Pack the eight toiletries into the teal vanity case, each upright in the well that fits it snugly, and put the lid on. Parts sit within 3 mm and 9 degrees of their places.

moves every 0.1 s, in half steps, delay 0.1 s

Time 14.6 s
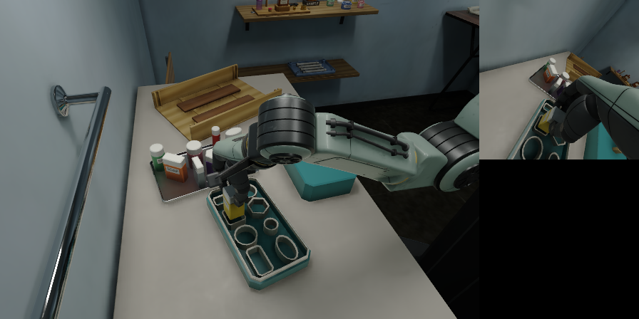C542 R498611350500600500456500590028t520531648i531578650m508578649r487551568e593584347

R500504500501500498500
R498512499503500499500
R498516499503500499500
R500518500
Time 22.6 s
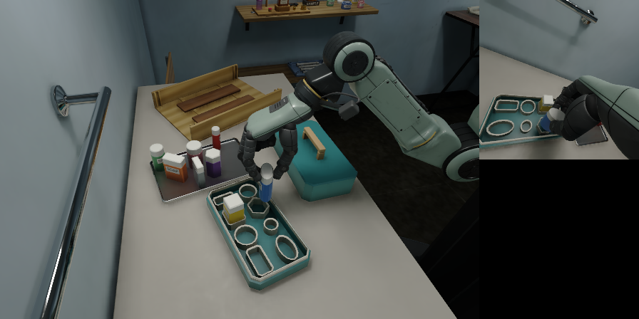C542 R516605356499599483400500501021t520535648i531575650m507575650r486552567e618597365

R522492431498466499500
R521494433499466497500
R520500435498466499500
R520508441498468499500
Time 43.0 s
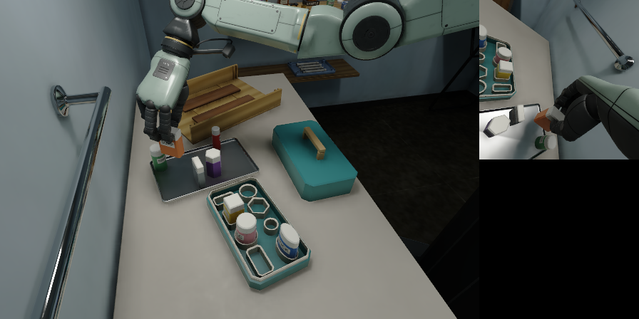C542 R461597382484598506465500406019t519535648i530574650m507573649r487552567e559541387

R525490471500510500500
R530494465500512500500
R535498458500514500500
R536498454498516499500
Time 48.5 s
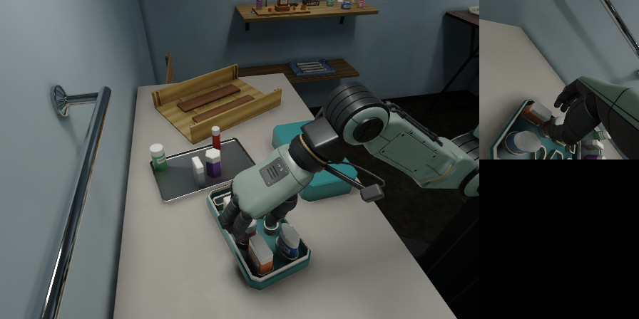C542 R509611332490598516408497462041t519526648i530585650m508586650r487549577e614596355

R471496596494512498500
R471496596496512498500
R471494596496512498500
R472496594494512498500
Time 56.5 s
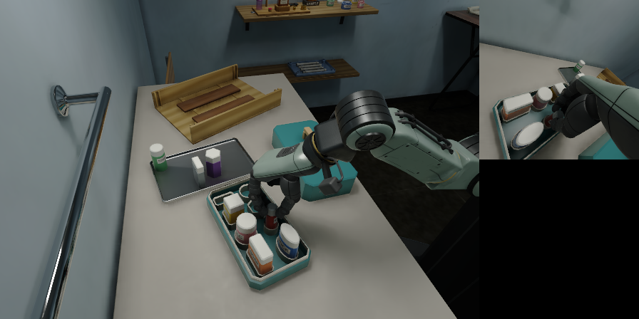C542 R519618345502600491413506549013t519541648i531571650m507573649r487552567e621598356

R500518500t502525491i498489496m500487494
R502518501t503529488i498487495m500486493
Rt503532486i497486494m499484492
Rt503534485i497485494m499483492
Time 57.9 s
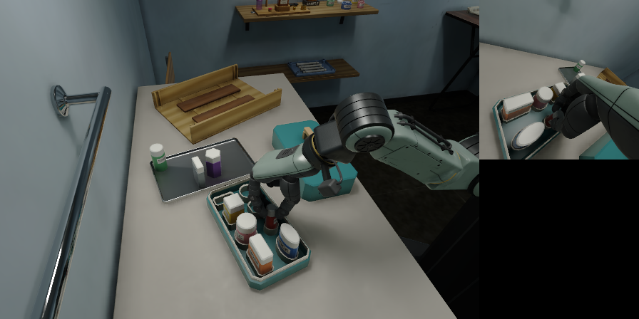C542 R519619345502600491413506549013t519540648i531571649m508573649r487552567e621598356

Rt500501500i500501500m500501500
Rt500500499i500501500m500501500
R502494501t500496500i500505500m500505500r500500501
R499482502t500490500i500511500m500511500r500498505
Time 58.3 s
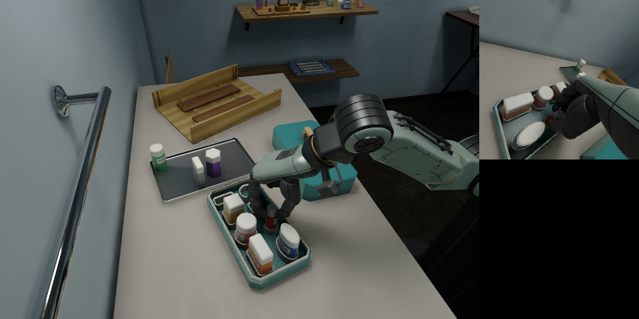C542 R519620345502600491413506549017t519538648i531573649m508575649r487552567e622598357

R494464504500502500500t500487500i499514500m500513500r500499506
R487454512500506500500t500488501i499513501m500512501r500499506
R464462530502516501500t500489501i500511501m500510501r500499506
R438478550504526500500t500490500i500510500m500510500r500498505
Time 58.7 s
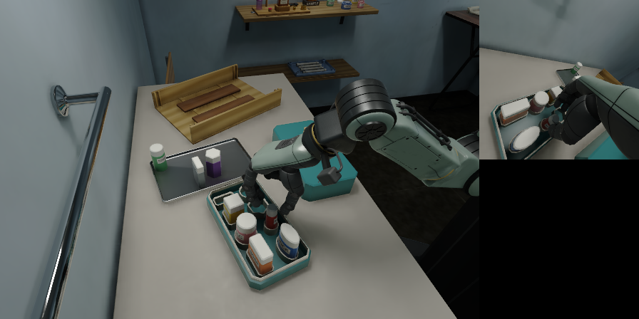C542 R517613346501600491414506551043t519526648i531587650m508589649r487551573e618597356

R425488562506532500500i500506500m500506500r500498504
R420492564506532500500m500502500
R419492566506532500500
R419492566506534500500r500500501
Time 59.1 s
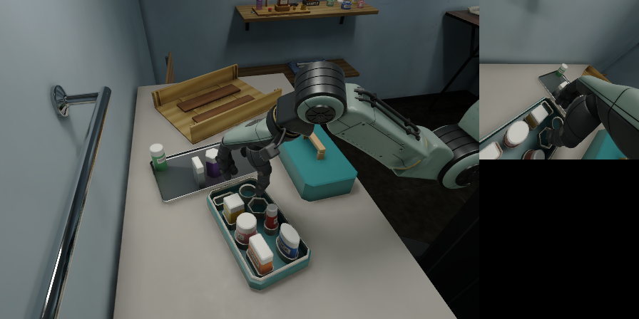C542 R502609359500600494428504569062t519516648i531596650m508598650r487548579e602591356

R421494565506534500500
R422496563506532500500
R432504556506528500500
R445512544506522502500
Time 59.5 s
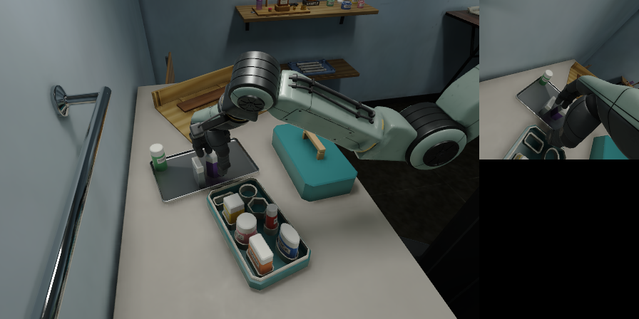C542 R484608373500600498447502585062t519516648i531597650m508597650r487548580e584579358

R466518525504512502500
R487520512502506501500
R498514504
R500504500
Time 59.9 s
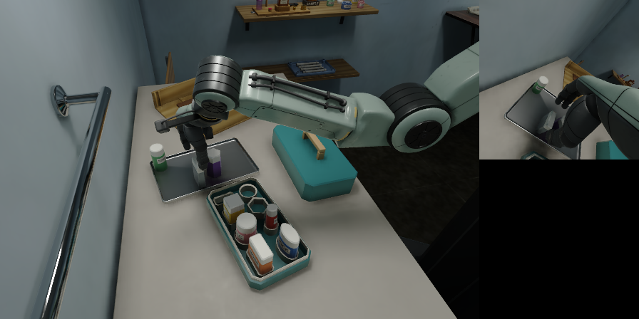C542 R476612380501600500458500591062t519516648i531597650m508597650r487548580e577572359

hold
hold
R500512500500498500500t501502500i500499500m500499500
R500522500500496500500t501505500i500495500m500495500
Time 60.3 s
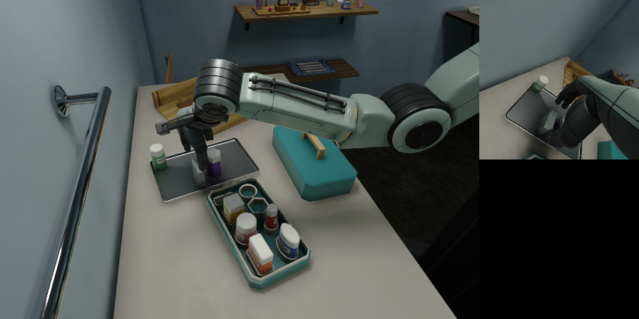C542 R476612380500600500457500591062t519516648i531596650m508597650r487548580e577572359

R500528500
R500526500t500504500i500495500m500495500
R500520500t500504500i500495500m501495500
R500512500i500495500m501495500
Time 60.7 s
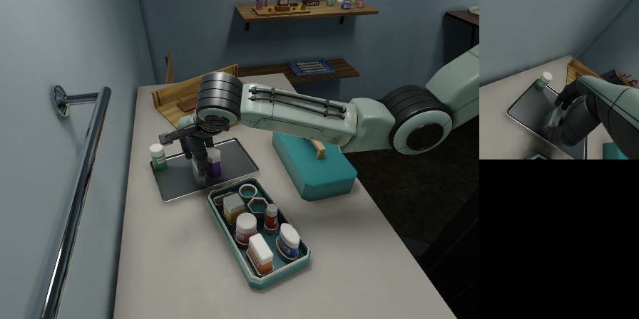C542 R476618380500600500456500590051t520521648i531591650m508592650r487548580e578573359

R500504500t500503500i500495500m500495500
Rt500503500i500495500m500495500
Rt500503500i500495500m500495500
Rt500503500i500495500m500495500
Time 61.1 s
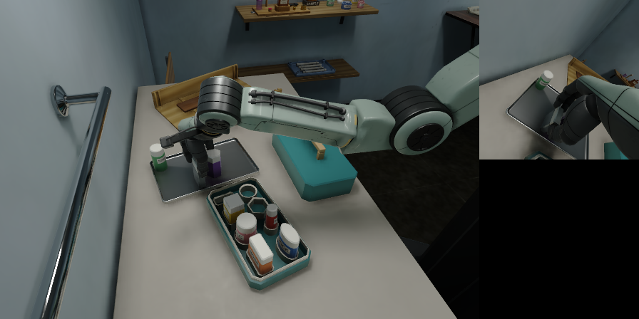C542 R476619380500600500456500590041t520525648i531584650m508585650r487548580e578573359

Rt500499500i500499500m500495500
Rt500501500i500499500m499500500
Rt500511499i499495499m500497499r500500498
R500498500t501520496i499490497m500493497r500500496
R500490500t501519496m500492497
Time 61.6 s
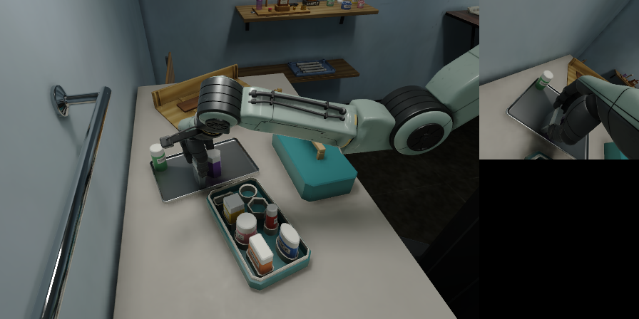C542 R476619380500600500456500590038t520525649i531582650m508582650r487548579e578573359

R501482498500498500500t502520496i499488497m500490497r500500496
R504476495500490500500r500500497
R508474492500480500500t502520495r500500497
R511476489500474500500t502521495m499490497r500501497
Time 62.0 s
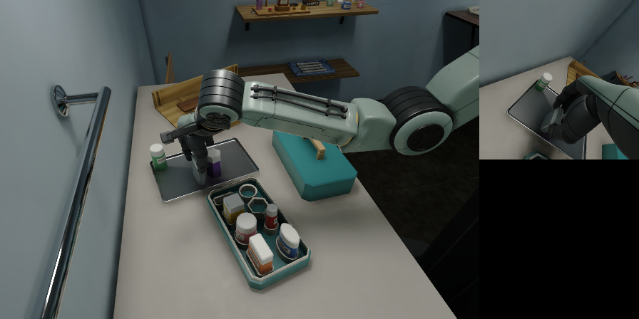C542 R476616380500600500453500588035t519527649i531581650m508581650r487548574e579574359

R514482486500468500500t502523494i498488497m499489496r500501497
R512486486500464500500t502525494i498487497m499488496r500501497
R512488486500464500500t503527493i497486497r500501497
R512488486500464500500i497486496m500487495
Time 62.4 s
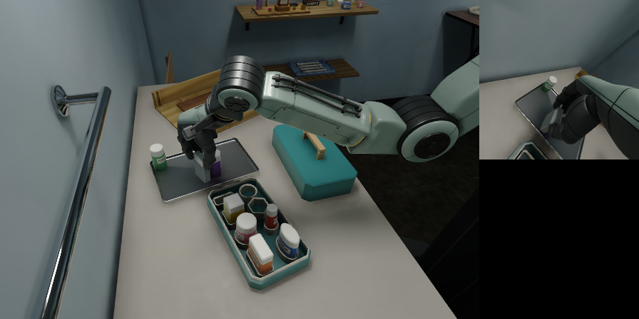C542 R479611377500600501433500574034t519528649i532580650m507581650r487549570e585579360

R514490486498464499500t503526493r500501498
R514492486498464499500r500502499
R512492486500464500500
R513494484500464500500
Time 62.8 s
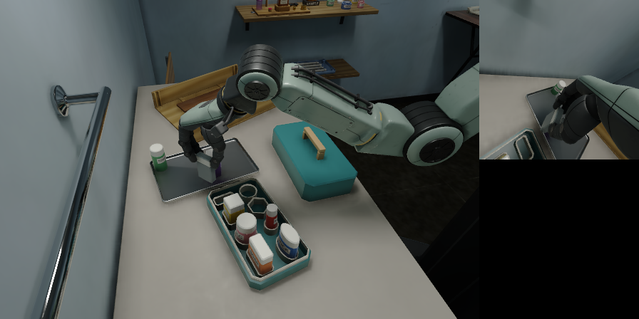C542 R482609374500600500415500553034t520528649i531580650m507581650r487551568e590583362

R513494484498464499500
R514494486498464499500
R514494486500464500500
R512494486500464500500
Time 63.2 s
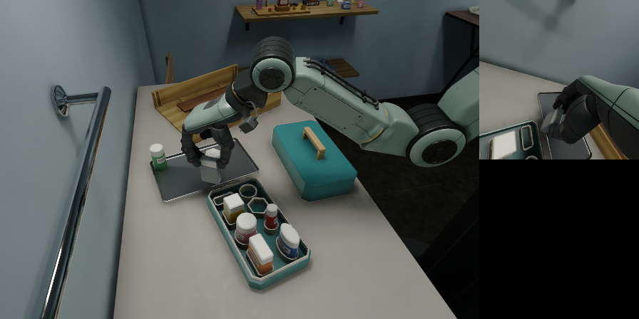C542 R485608370500600501404500527034t520528649i531580650m507581650r487552568e593586364

R512494486498464499500
R512496486498464499500
R512496486498464499500
R514496486498464499500
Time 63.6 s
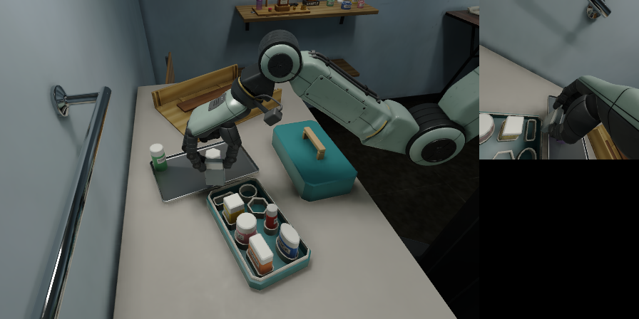C542 R487606367500600501400500499034t520528649i531580650m507581650r487552568e595587367

R514498486500464500500
R512500486500466500500
R512504486498468499500
R512510487498472499500
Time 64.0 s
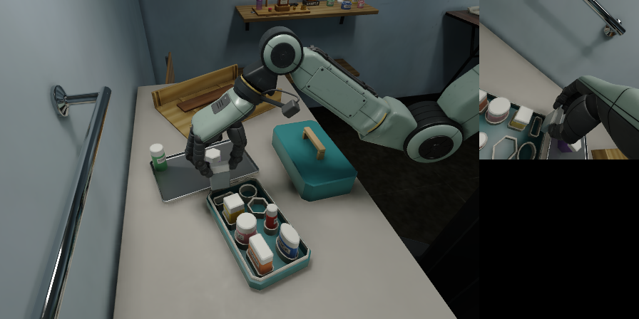C542 R491606364500600501404500471034t520528649i531580650m507581650r487552568e595587369

R508516492500478500500
R504520495500488500500
R501520498
R500512500
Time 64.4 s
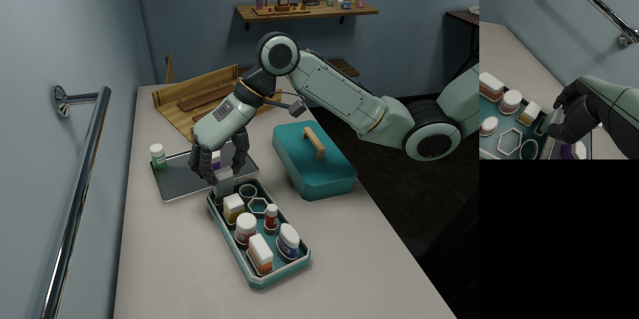C542 R492609361500600500411500455034t520528649i531580650m507581650r487552568e595587370

hold
hold
R500504500
R500512500498502499500
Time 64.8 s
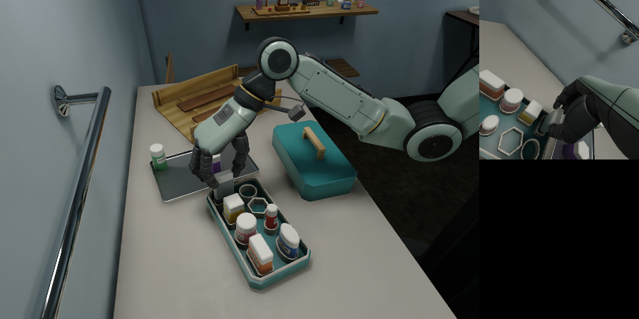C542 R492611361500600500410500455034t520528649i531580650m507581650r487552568e596587370

R500516500
R500518500
R500520500t502526493m501488496
R500524500
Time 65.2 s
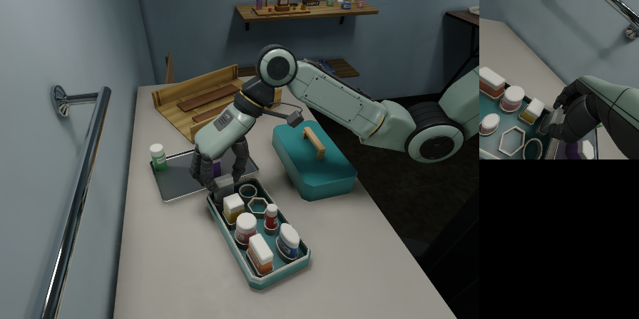C542 R492615361500600499410500456034t520528649i531580650m507581650r487552568e597588370

R500526500
R500526500
R500522500
R500518500
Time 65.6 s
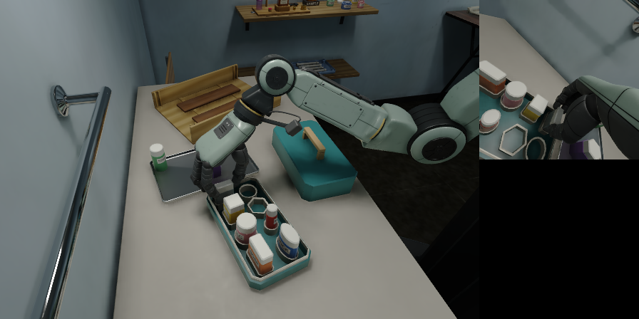C542 R492619361500600499410500456034t519527649i531580650m508581650r487552568e598588369

R503518499
hold
R500514500
R500510500
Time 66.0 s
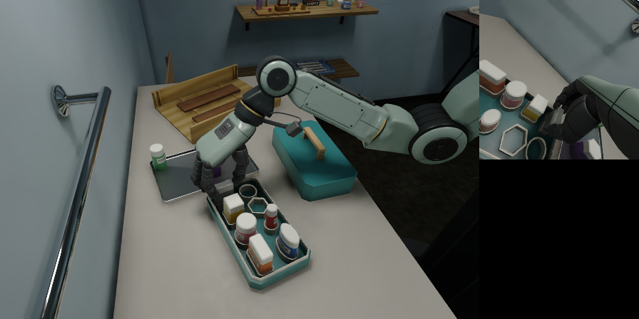C542 R492619361499600499410499456034t519527649i531580650m508581650r487552568e599589369

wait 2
R502508501t501514497i499493498m500494498
R500506500t500501500i500499500m500499500
R500504500t500499500i500501500m500501500
hold
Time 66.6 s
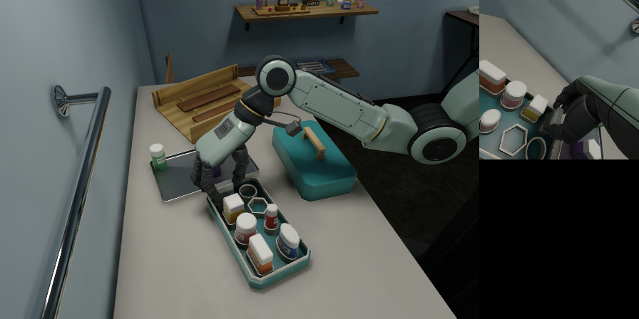C542 R492619361500600499410499456035t519526649i531580650m508581650r487552568e598589369

Rt500500499i499501500m500501500
Rt500499500i499501500m500501500
R501496498t500496500i500505500m500505500r500500501
R500486500t500492501i500511500m500511500r500498505
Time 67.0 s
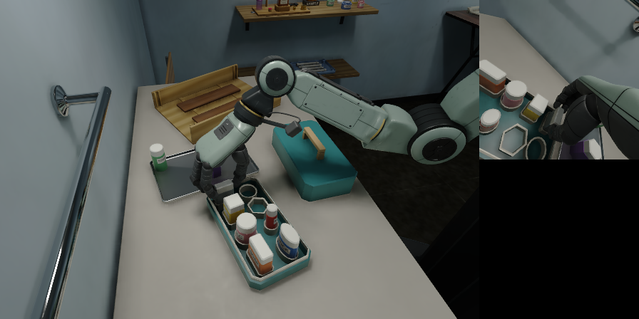C542 R492620361500600499410500456039t519525648i531583650m508583650r487552568e599589369

R498472506500502500500t500492500i500512500m500513500r500499506
R497462514500506500500t500496500i500507500m500507500r500499506
R492462529500514500500t501500500i500502500m500501500r500499506
R487468549500522500500t500501500r500498505
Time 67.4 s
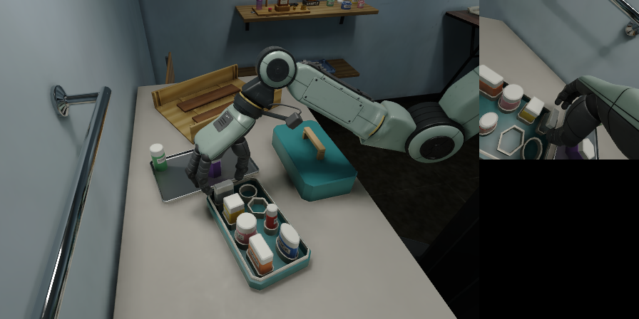C542 R492614363500600499409500458059t519517649i531595650m508596650r487551574e597588370

R482478560500528500500t500501500r500498504
R480486565501532498500r500499502
R480492565503532499500
R481496561502530501500
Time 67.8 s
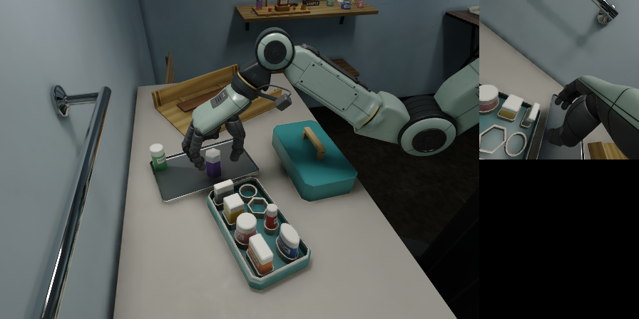C542 R488609375500600499402500478058t519518649i531595650m508594650r487548579e594586373

R485506552502524501500
R488514540502518501500
R493518523502512501500
R499518508
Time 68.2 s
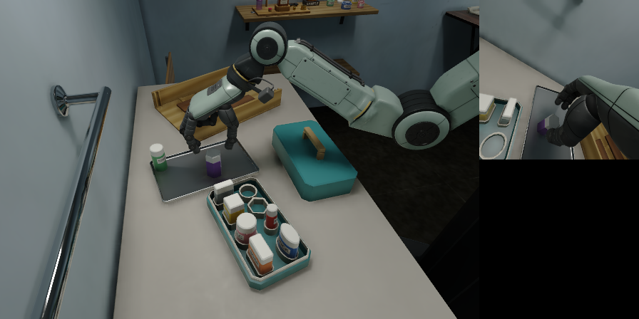C542 R485610387500600500400500497058t519518649i531595650m508594650r487548579e592584376

hold
hold
hold
R500502500
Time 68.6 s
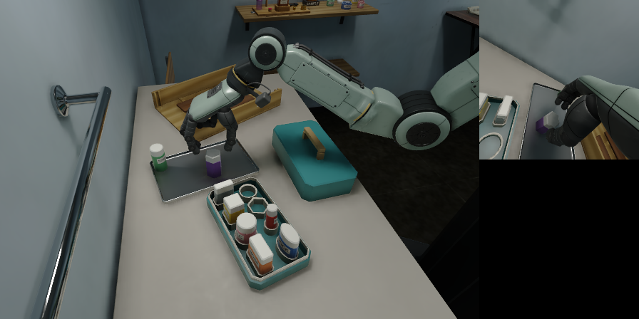C542 R484612388500600500400500499058t519518649i531595650m508594650r487548579e593585376

hold
hold
R500510500t500502500i500498500m500498500
R500522500t500505500i500495500m500495500
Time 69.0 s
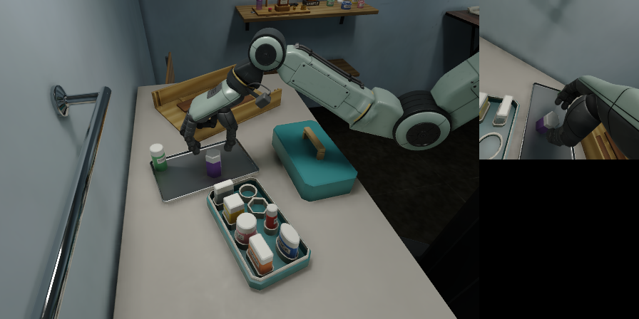C542 R484613388500600500400500499058t519518649i531594650m508594650r487548579e593585376

R500528500i500495500m500495500
R500526500t500505500i500494500m500495500
R500518500t500504500i500494500m500495500
R500510500t500504500i500494500m500495500
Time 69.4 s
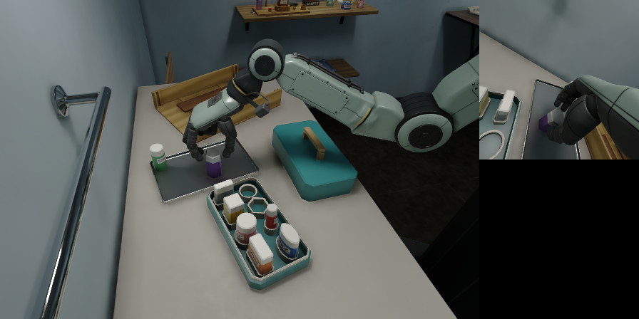C542 R484618388500600500400500499045t520523649i531588650m508588650r487548579e595586375

Rt500504500i500494500m500495500
Rt500504500i500494500m500495500
Rt500504500i500494500m500495500
Rt500505500i500494500m500495500
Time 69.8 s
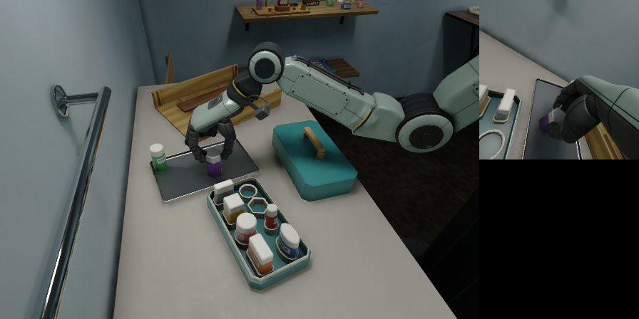C542 R484619388500600500400500499034t520528649i531580650m508581650r487548579e595586375

Rt500501500i500498500m500499500
Rt501511497i499495498m500496498r500500499
Rt502521494i498490496m500492496r500500496
Rt502528491i498486495m500488495
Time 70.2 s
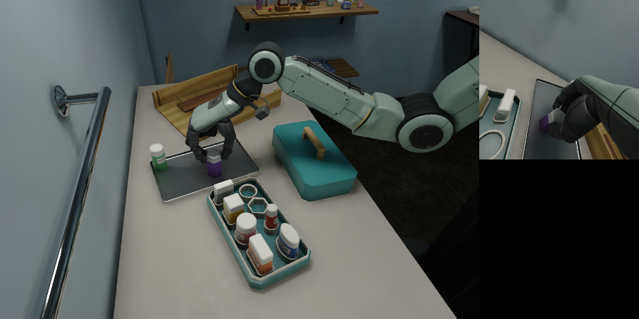C542 R484619388500600500400500499031t520529649i531579650m508580650r487548579e595586375

R500492500t502527493i498486496r500500496
R501480498t502526493r500500497
R501464498i498486496r500500497
R504450495500504500500r500501497
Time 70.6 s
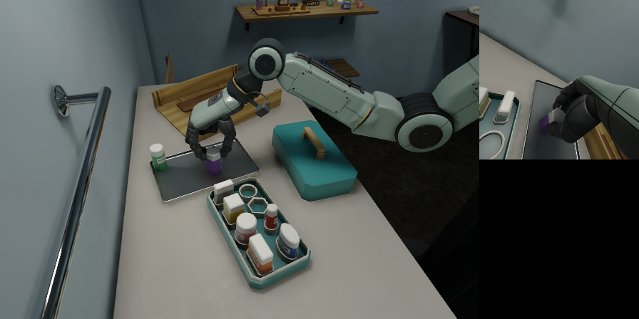C542 R484616388500600500400500499030t520530648i531578650m509579649r487548574e595586375

R513434484500510500500
R525428471498514499500r500501497
R538442455500522500500
R550462443501530498500m499488496r500501497
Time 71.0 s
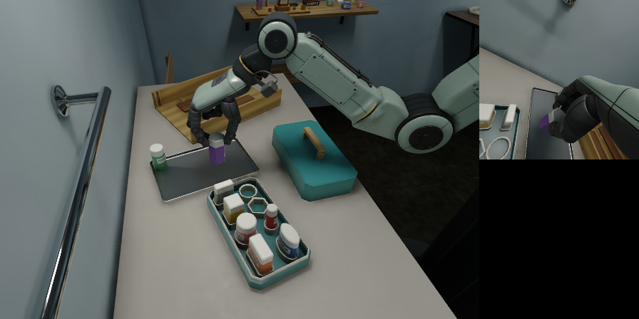C542 R488602384499600500400499508030t520530648i531578650m509579649r487550570e594585374

R554480436501534498500
R556494437500534500500
R556502437498534499500r500501499
R554508438499532497500
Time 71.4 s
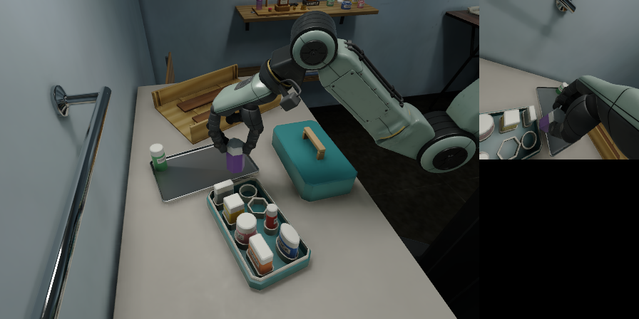C542 R500598370499600500406499533030t520530648i531578650m508579650r487550568e601590365

R550522443501530498500
R545536447501528498500
R532544464499518497500
R516544483499508497500
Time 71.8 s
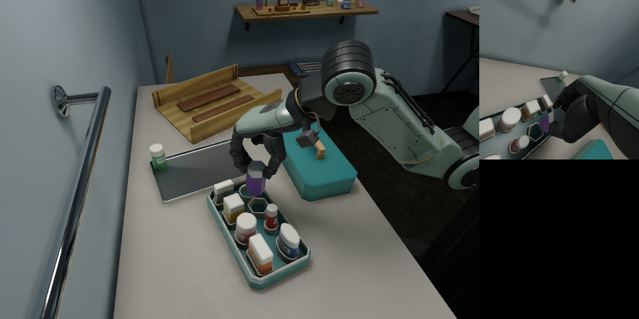C542 R511604358499600500415499553030t520530648i531578650m508579650r487551567e609594357

R504536495
R501524498
R500510500500500500500
hold
